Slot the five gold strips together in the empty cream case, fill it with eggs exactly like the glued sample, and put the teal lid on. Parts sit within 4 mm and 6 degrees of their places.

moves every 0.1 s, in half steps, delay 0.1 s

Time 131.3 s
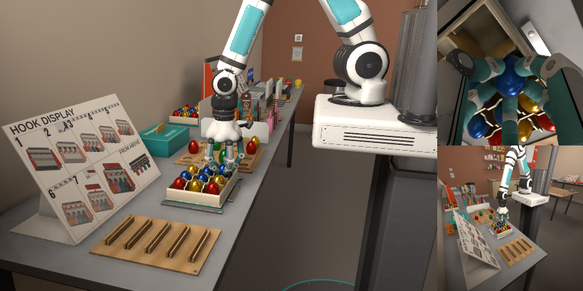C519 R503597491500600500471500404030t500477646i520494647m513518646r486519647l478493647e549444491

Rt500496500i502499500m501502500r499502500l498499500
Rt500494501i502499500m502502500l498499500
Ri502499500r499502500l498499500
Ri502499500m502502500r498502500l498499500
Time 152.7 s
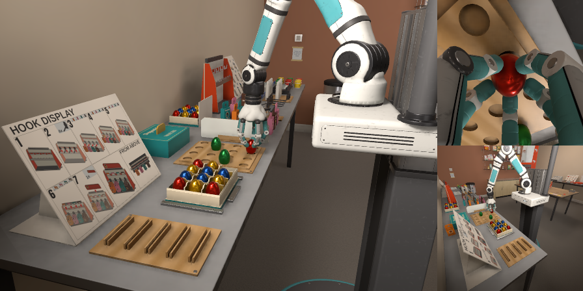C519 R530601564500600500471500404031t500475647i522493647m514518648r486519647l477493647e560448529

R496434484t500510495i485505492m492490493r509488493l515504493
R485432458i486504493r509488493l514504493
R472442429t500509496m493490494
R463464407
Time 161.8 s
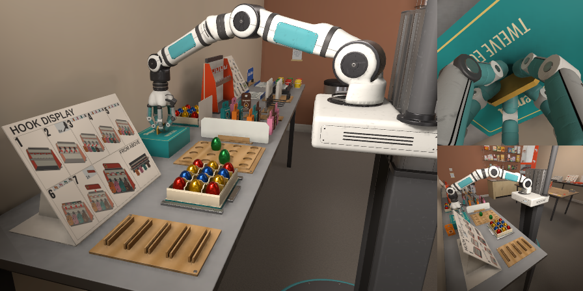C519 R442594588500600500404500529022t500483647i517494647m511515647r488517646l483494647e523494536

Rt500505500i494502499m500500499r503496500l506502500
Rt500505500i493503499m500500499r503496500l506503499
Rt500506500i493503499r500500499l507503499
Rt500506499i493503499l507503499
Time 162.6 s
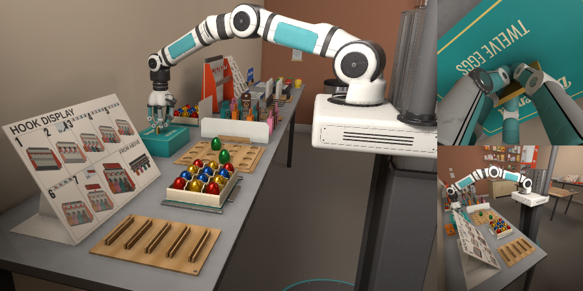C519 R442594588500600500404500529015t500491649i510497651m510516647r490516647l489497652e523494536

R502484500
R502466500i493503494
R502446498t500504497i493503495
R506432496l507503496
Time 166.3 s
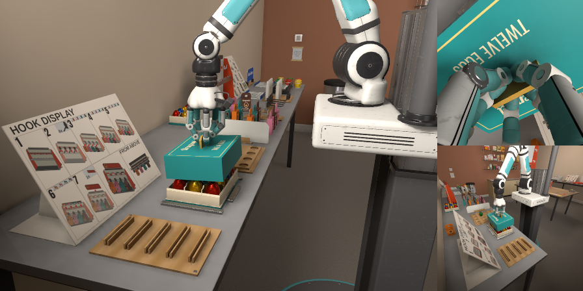C519 R490574487500600500404500528013t500491645i511497647m510515647r491515647l489497647e561438489

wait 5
Rl503505498
hold
hold
R502500502
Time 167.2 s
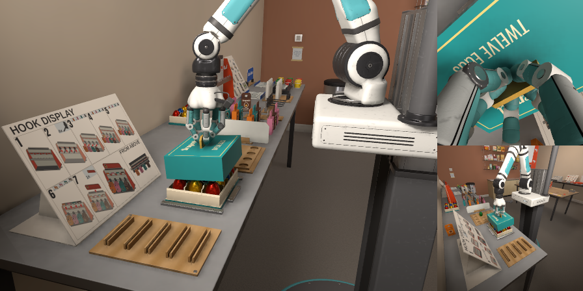C519 R490574487500600500404500528013t500491645i511497647m510515647r491515647l488497647e561438489

R504514502502500506500
R504530500504500512500
R504544500502500510500
R504550500502500506500
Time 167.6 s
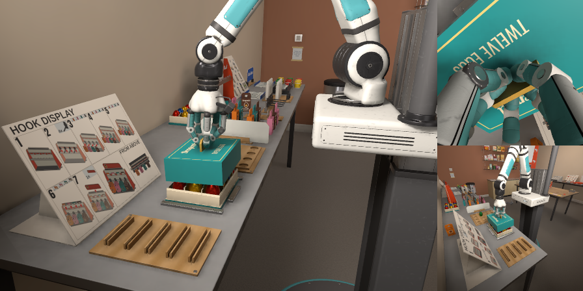C519 R490577487496600501404495528013t500491645i511497647m510515647r491515647l488497647e561438489

R502548502
R502544502
R502536502
R504524500i497505498
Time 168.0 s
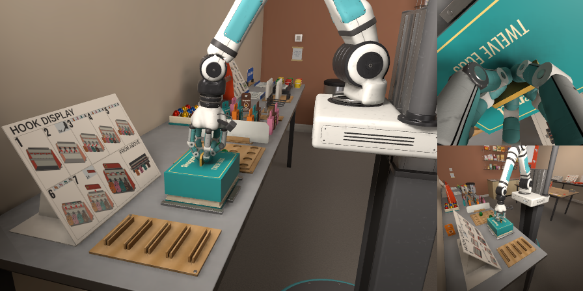C519 R490588487493600502404493528013t500491645i511497647m510515647r491515647l488497647e553442488

R504510500
hold
hold
hold
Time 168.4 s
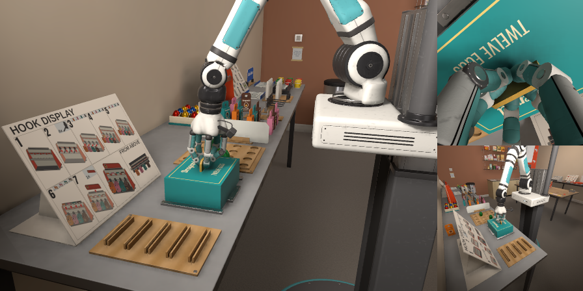C519 R490591487493600502404493528013t500492645i511497647m509515647r491515647l489497647e550443488

hold
Ri498505498
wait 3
Rl502504498
hold
hold
Rt500501498i499505498m498495497
Rt500493500i506502500m501499498r498499498l494502500
Rt500480501i519498501m507507499r493507499l482498501
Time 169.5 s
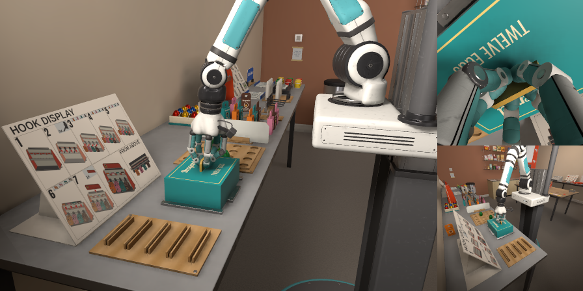C519 R490591487493600502404493528013t500491645i511497647m509515647r491515647l488497647e550443488

Rt500479500i526496501m510511500r490511500l475496501
Rt500480501i523495501m510512501r489512501l478495501
Ri512495500m506508501r493508501l488495500
Rt500495501i503497500m503503500r497503500l497497500
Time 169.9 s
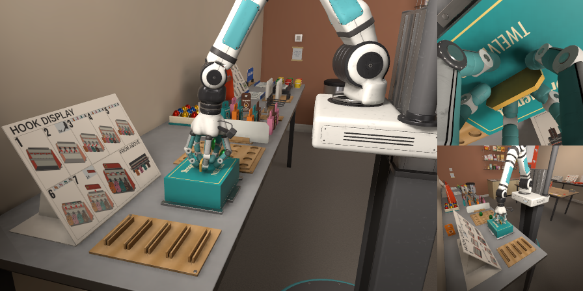C519 R490592487493600502404493528047t500468645i535493648m518526647r482526647l466493648e550443488

Ri499498500
R502496502i498499499l502499499
R502486502t500501500i498499499
R502472500i498500499l502499499
R502458500
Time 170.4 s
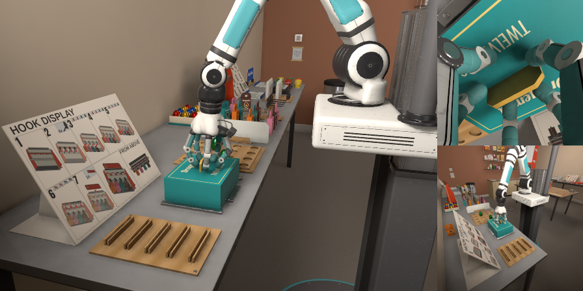C519 R490591487493600502404493528052t500465646i534491647m520527646r480527646l466491647e551443488

R502446502i499500500
R504432502l501500500
R510422500i499499500
R520414501t500501500i498499500l501500500
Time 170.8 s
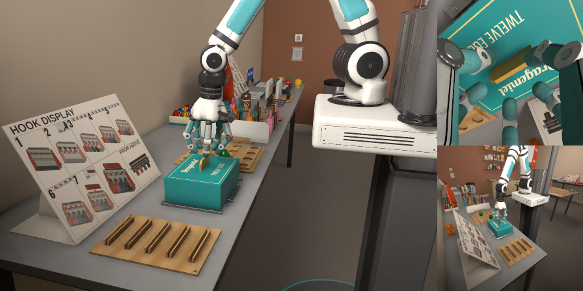C519 R490579487493600502404493528051t500466646i533490647m520527646r480527646l467490646e560438489

R528418503
R532438503i499500500
R530462501
R520482501
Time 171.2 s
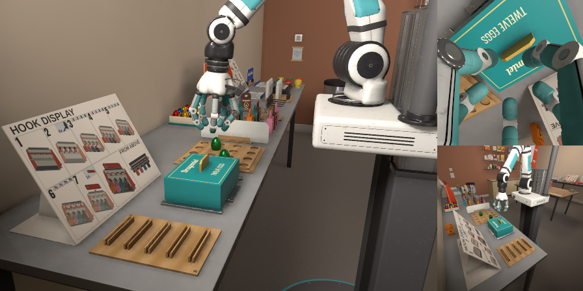C519 R496563487493600502404492528051t500467646i532490646m520527646r480527646l468490646e577433489

hold
hold
hold
hold
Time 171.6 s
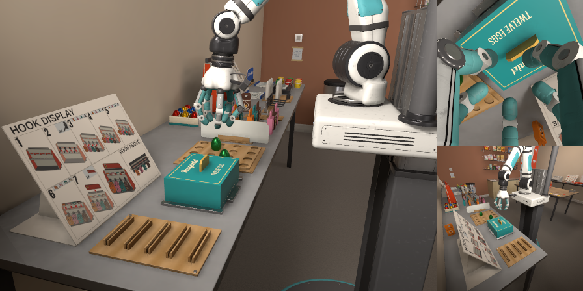C519 R498560487493600502404493528051t500467646i532490646m520527646r480527646l468490646e581433490

hold
R502498504
hold
hold
hold
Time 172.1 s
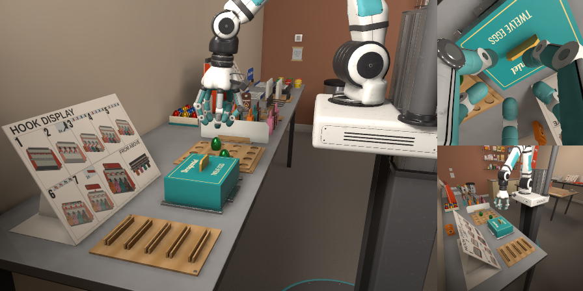C519 R498560487493600502404493528051t500467646i532490646m520527646r480527646l468490646e581433490

R502500502
hold
hold
hold
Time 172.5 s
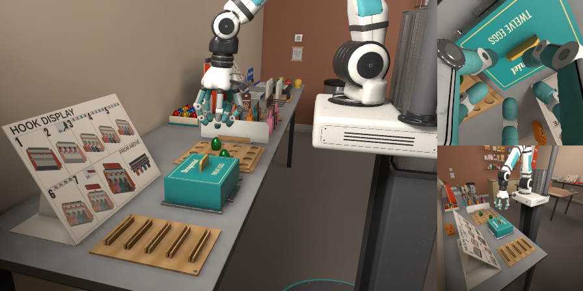C519 R498561487493600502404493528051t500467646i532490646m520527646r480527646l468490646e580433490

hold
hold
hold
hold
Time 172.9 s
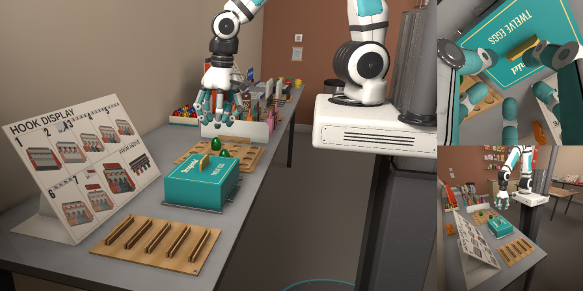C519 R498561487493600502404493528051t500467646i532490646m520527646r480527646l468490646e580433490

done
